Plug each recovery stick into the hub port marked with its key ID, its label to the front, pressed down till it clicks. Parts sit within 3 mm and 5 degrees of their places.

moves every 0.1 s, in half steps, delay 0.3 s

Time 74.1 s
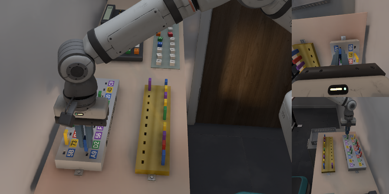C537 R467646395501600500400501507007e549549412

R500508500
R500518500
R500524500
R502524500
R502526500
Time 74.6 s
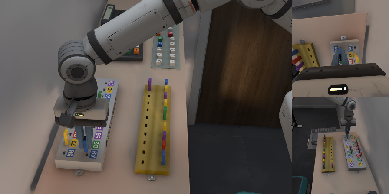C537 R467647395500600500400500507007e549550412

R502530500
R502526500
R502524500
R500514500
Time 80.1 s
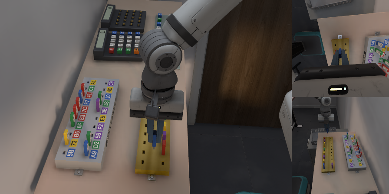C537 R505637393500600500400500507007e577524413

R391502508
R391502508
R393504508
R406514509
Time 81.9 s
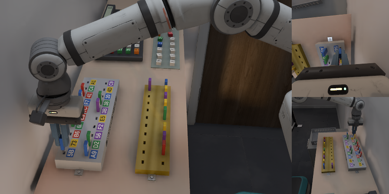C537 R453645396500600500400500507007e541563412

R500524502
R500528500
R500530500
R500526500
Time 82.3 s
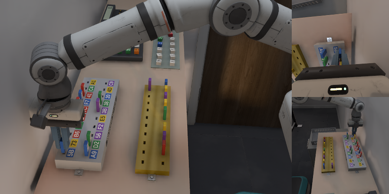C537 R453648396500600500400500507007e540564412

R500524500
R500512500
R500500500
R500498500
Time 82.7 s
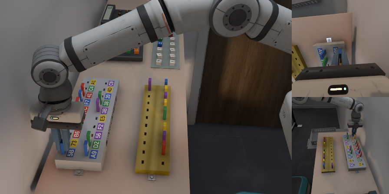C537 R453650396500600500400500507007e540565412

hold
hold
R500498500500502500510
R500500500500502500509
hold
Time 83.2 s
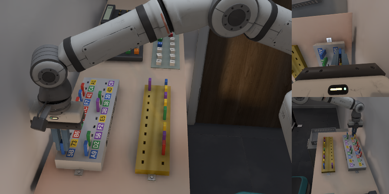C537 R453650396500600500400500507007e540565412

hold
hold
R500496500500500500507
R500478500
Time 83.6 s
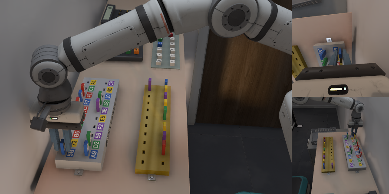C537 R453650396500600500400500508016e540565412

R504454501
R523434501
R547430502
R577450505
R597480505
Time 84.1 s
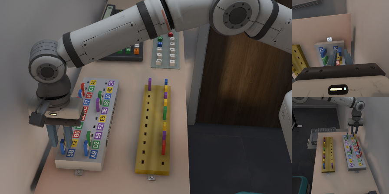C537 R453645396500600500400500508023e541563412

R607496505
R609498504
R609498506
R608500506
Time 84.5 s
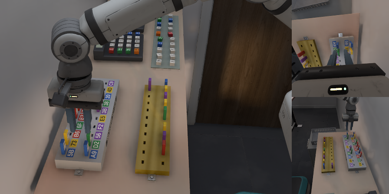C537 R467635398500600500400500508023e553545413

R606502507
R603504505
R593512505
R578522502
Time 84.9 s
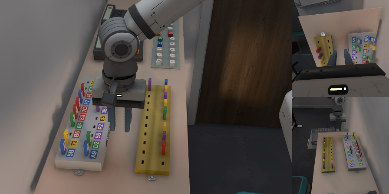C537 R490635399500600500400500507023e568530415

R553532501
R533536501
R515532501
R504524501
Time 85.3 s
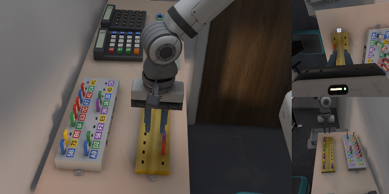C537 R510638400500600500400500507023e580522416

hold
hold
R500500500
hold
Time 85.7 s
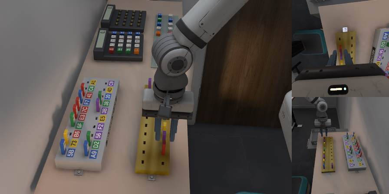C537 R514645400500600500400500507023e579522416

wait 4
R500500500
hold
hold
R500520500
R500538500
R500542500
R500532500
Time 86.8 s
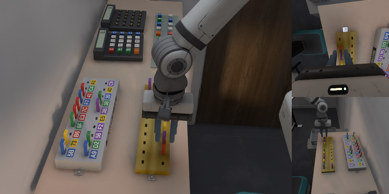C537 R514645400500600500400500508023e578523416

R502518502
R500506500
hold
R500500500500498500477
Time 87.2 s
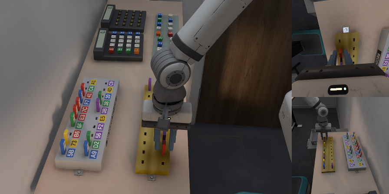C537 R514653400500600500400500508023e574526414

hold
hold
hold
hold
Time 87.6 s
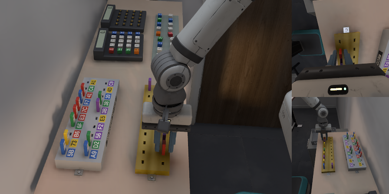C537 R514654400500600500400500507018e573526414

hold
R500494500
R500474500
R494450501
R465436507
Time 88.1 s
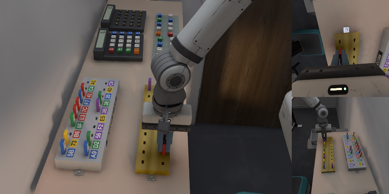C537 R514654400500600500400500507007e573526414

R431440514
R402462520
R391482525
R387496525
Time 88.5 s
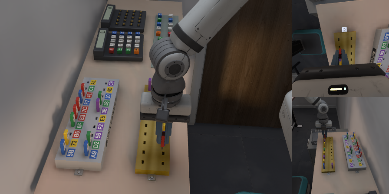C537 R511645401500600500400500507007e577524416

R387500525
R387502525
R387502525
R395504524
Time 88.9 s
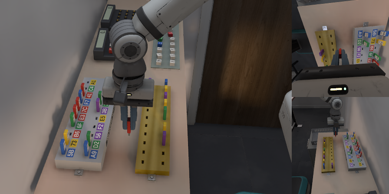C537 R489639405501600500400501507007e566531418

R408506519
R428514515
R447522511
R473526506
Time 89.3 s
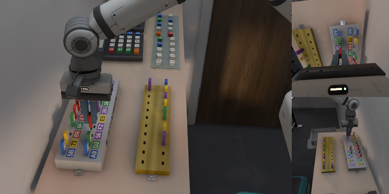C537 R466640410501600500400501507007e551547419

R490522502
R500512500
hold
hold
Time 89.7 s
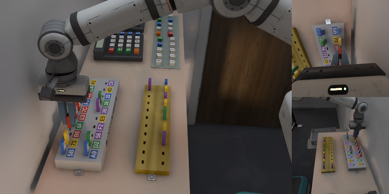C537 R454644413501600500400501507007e542559420

hold
hold
R502508500
R502518500
R500524500
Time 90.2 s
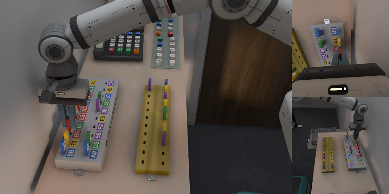C537 R454646413500600500400500507007e542560420

R500524500
R502528500
R502532500
R502526500
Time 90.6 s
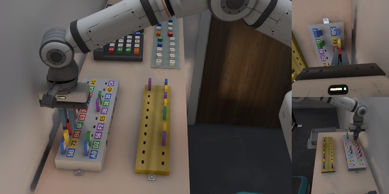C537 R454649413500600500400500507007e541560420

hold
R502514500
R502502500
R502500500
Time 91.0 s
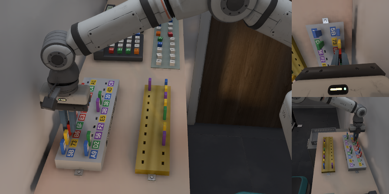C537 R454650413499600500400499507007e541561420

R502498500
hold
hold
R500500500500500500510
R500502500500500500508
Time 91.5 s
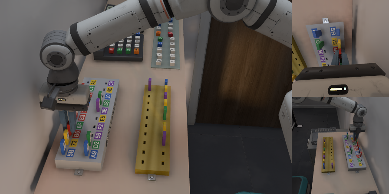C537 R454650413500600500400500507007e541561420

hold
hold
hold
R500494500500500500507
R500476500
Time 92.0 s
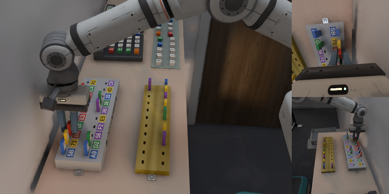C537 R454650413500600500400500507015e541561420

R504454499
R522434499
R544426497
R574446493
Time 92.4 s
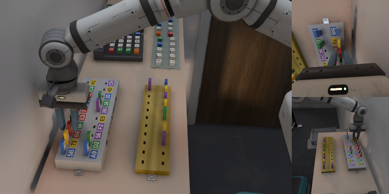C537 R454647413500600500400500507022e541561420

R596476490
R606496490
R607498492
R607498492
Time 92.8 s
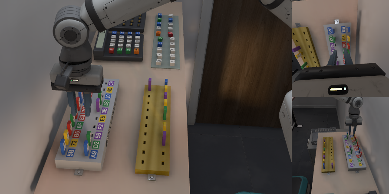C537 R465635412500600500400500507022e550547420

R609498492
R607502492
R602504491
R592514491
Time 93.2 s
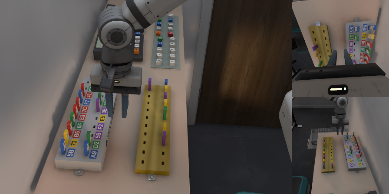C537 R488635410499600500400499507022e565531420

R578524494
R553534497
R530538498
R514534497
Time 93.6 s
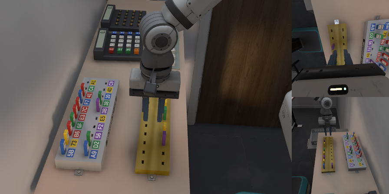C537 R509637409500600500400500507022e579522420

R506524499
hold
hold
hold
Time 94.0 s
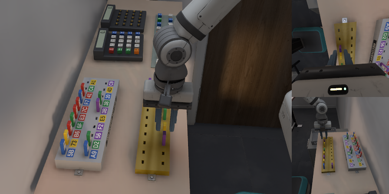C537 R515644408500600500400500507022e580521419

R500518500
R500538500
R500544500
R500534502
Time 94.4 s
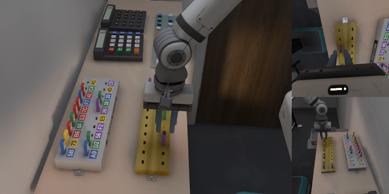C537 R515645408500600500400500507022e579522419

R500518502
R500506500
hold
R500498500500502500478
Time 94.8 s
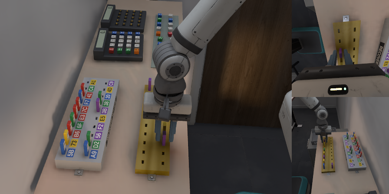C537 R515653409500600500400500507022e574525418

hold
hold
hold
hold
hold
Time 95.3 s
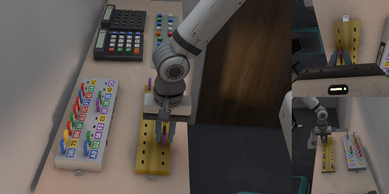C537 R515654409500600500400500508015e574525418

R500496500
R500476500
R494452499
R466438503
R434440505
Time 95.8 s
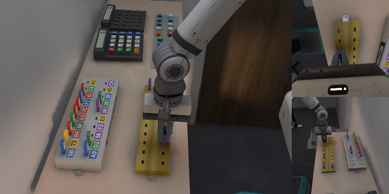C537 R515653409500600500400500508007e574525418

R406460507
R393480508
R387496509
R389502508
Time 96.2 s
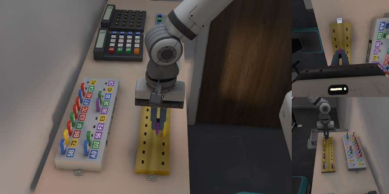C537 R508642409500600500400500508007e576523420

R398504509
R409506506
R430516506
R452524504
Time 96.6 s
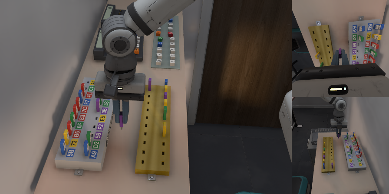C537 R485640411501600500400501508007e563534420

R476526503
R492520500
R500512500
hold
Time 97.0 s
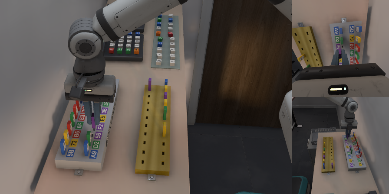C537 R469643412501600500400501508007e552545420

hold
hold
R500508500
R500516500
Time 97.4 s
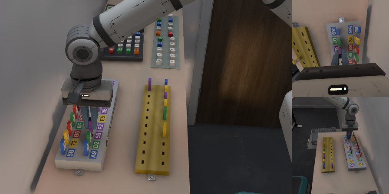C537 R468646412500600500400500508007e550547420

R500522500
R502522500
R500526500
R500530500
R500524500
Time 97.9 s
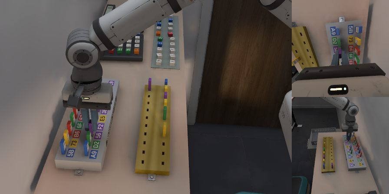C537 R468648412500600500400500508007e550548420

R500522500
R500512500
R500500500
R500498500
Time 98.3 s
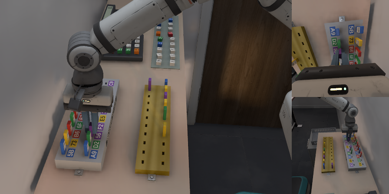C537 R468650412500600500400500508007e549549420

hold
hold
R500500500498498500510
R500500500498498500508
